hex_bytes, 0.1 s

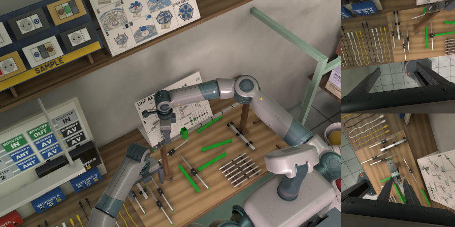R -100 1343 974, 0 100 0, -2 0 100, 37. L -181 1298 683, 0 100 0, 85 0 53, 128. Base. Camera 1666, -5 77 64, 100 6 0

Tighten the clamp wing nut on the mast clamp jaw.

7FE8008178038026F0B5F800800800800800800000800800800
